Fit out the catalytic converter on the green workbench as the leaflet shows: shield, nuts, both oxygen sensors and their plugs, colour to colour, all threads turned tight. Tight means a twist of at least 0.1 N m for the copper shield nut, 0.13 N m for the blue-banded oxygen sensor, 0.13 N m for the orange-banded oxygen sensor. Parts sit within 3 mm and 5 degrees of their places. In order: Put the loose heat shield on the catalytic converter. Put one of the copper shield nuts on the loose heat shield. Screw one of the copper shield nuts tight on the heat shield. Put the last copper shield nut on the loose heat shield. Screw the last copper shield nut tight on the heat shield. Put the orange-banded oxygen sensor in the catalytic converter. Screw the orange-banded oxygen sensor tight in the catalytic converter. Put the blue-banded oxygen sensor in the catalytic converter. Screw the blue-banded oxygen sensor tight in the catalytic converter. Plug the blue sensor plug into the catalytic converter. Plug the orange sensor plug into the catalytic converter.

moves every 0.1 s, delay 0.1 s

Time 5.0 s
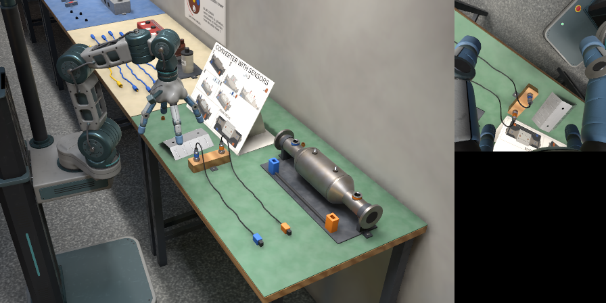C535 R455713590500600500466500594160t500407658i593500658m500593658r407500658e387669603

hold
R500497500
R500490500e500491500
R500482500e500482500
R500478500e500477500
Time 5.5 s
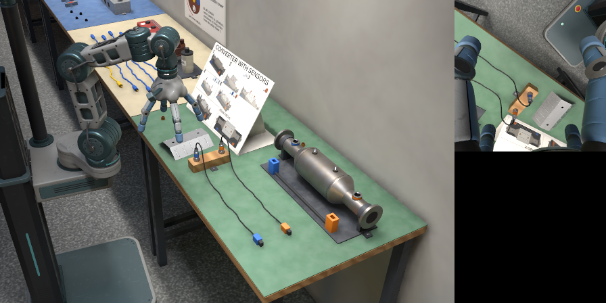C535 R455709590500600500466500594160t500407658i593500658m500593658r407500658e387665603

R500479500e500478500
R500483500e499481500
R500491500e499489500
hold
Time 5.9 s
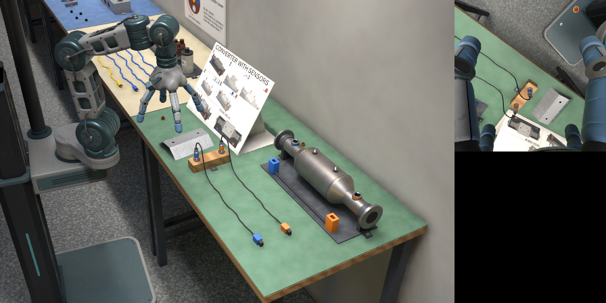C535 R455702590500600500466500594160t500407658i593500658m500593658r407500658e387658603

hold
hold
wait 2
B500500497
B501500491
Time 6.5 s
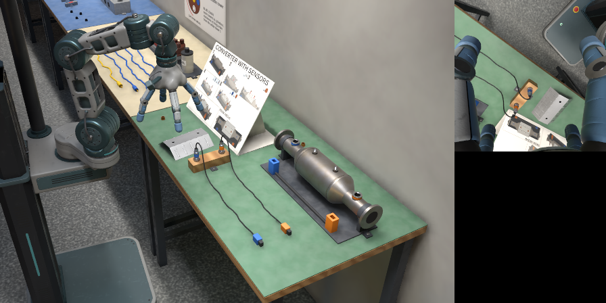C535 R455702590500600500466500594160t500407658i593500658m500593658r407500658e387658603

B502500482
B503500475
B503500468
B504500462
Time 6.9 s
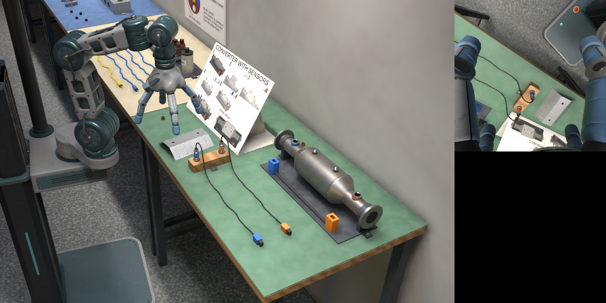C535 R454702585500600500471500596160t500407658i593500658m500593658r407500658e386658601

R499500499 B504500455
B505500450
B506500444
B506500439
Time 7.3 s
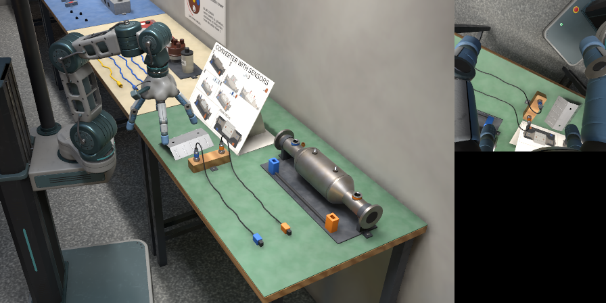C535 R449702571500600500485500599160t500407658i593500658m500593658r407500658e384658596

B507500434
B507499430
B508499426
B508499423
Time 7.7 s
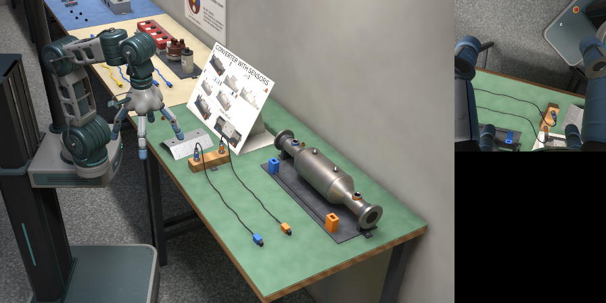C535 R439702553500600500506500600160t500407658i593500658m500593658r407500658e381658590

R500500499 B508499421
B508499418
B509499417
B509499417
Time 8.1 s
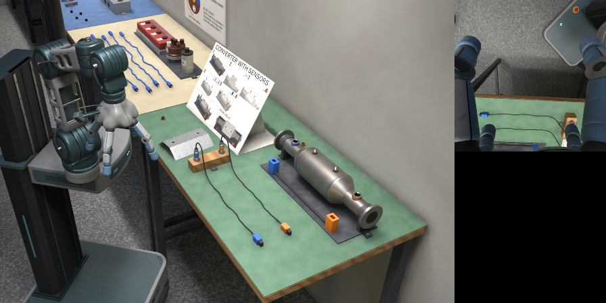C535 R422702534500600500530500596160t500407658i593500658m500593658r407500658e375658585

B508499417
B508499417
B508499418
B508499421
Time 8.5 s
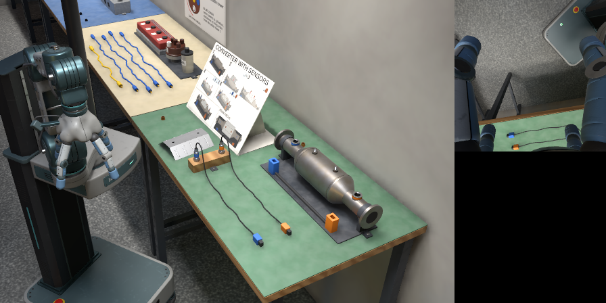C535 R400702520500600500553500585160t500407658i593500658m500593658r407500658e368658581

B508499424
B508499427
B507499430
B506499435
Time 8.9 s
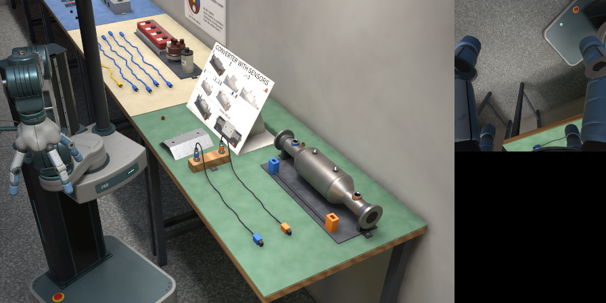C535 R378702512500600500571500570160t500407658i593500658m500593658r407500658e361658579

B506499440
B506499445
R501500500 B505499450
B504499457
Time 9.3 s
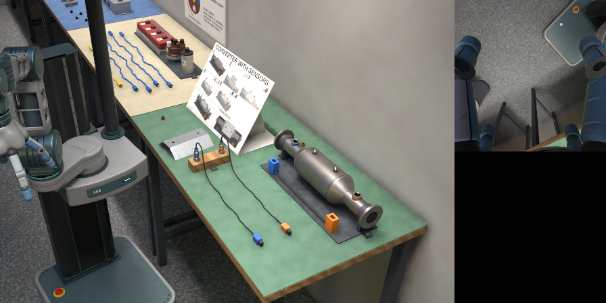C535 R360702510500600500583500556160t500407658i593500658m500593658r407500658e355658579

B504499463
B503500469
R501500500 B502500476
B501500484
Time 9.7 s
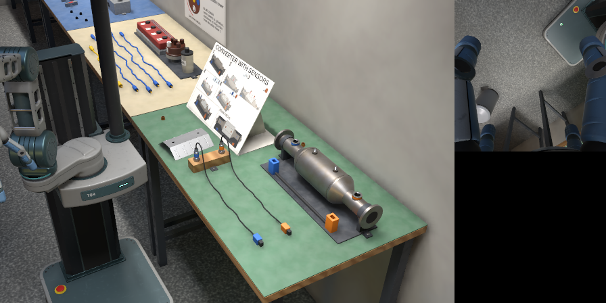C535 R349702510500600500588500547160t500407658i593500658m500593658r407500658e352658579

R501500500 B501500490
B502500496
B507500500
B516500501
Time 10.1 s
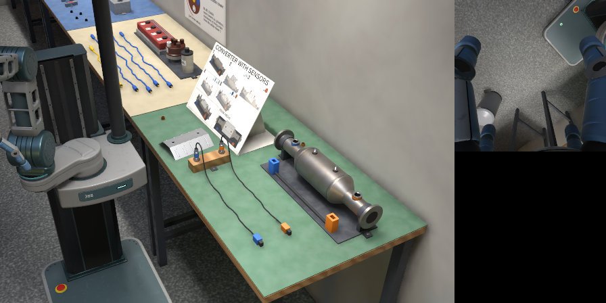C535 R347702510500600500589500545160t500407658i593500658m500593658r407500658e352658578

B527500501
B536500503
B544500503
B551500503
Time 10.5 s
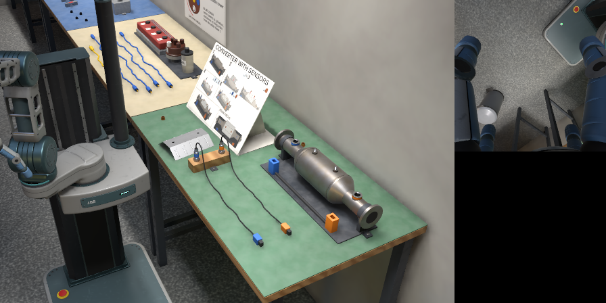C535 R352702498500600500589500545160t500407658i593500658m500593658r407500658e359658565

B558500502
B563500501
B566500500
B567500500
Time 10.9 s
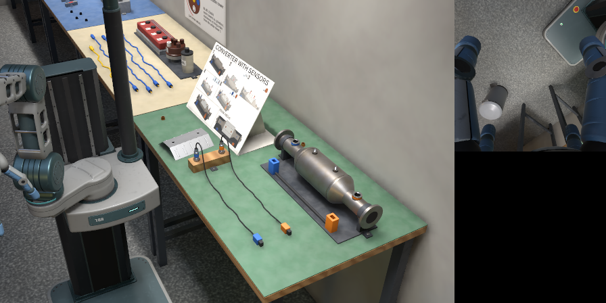C535 R364702475500600500589500545160t500407658i593500658m500593658r407500658e371658541

B567500500
B566500500
B564500500
B559500500
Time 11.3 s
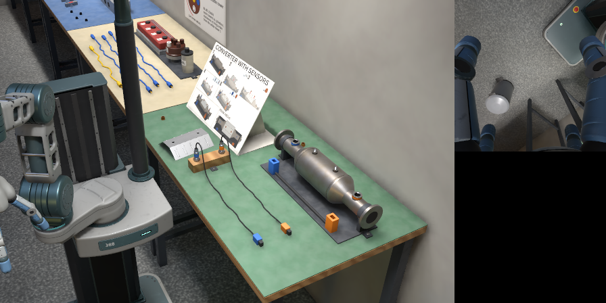C535 R377702449500600500589500545160t500407658i593500658m500593658r407500658e384658515

B553500500
B547500500
B539500500
B530500500
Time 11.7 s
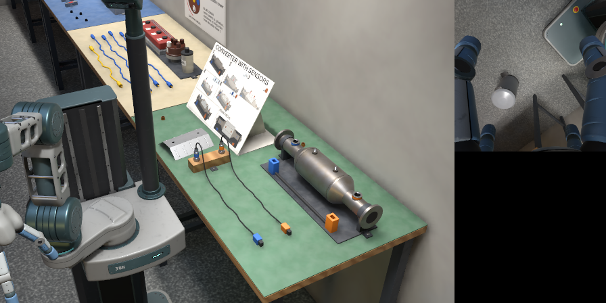C535 R387702429500600500589500545160t500407658i593500658m500593658r407500658e393658496

B520500500
B510500500
B503500501
B500500505
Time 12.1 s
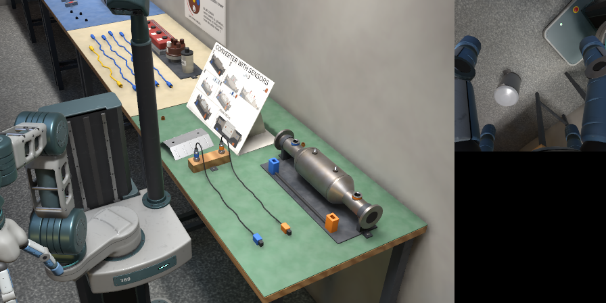C535 R391702422500600500589500545160t500407658i593500658m500593658r407500658e396658491

B501500512
B502500520
B503500528
R501499500 B503500535
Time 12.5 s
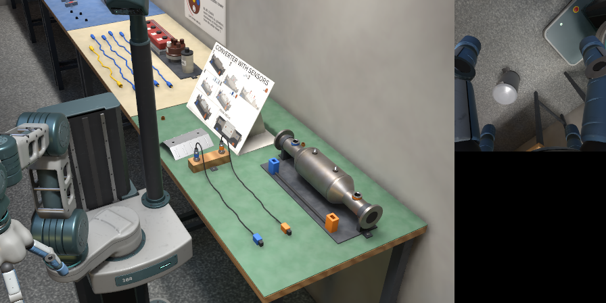C535 R396702420500600500587500549160t500407658i593500658m500593658r407500658e398658489

B504500541
R501500500 B505501547
B505501553
B506501558
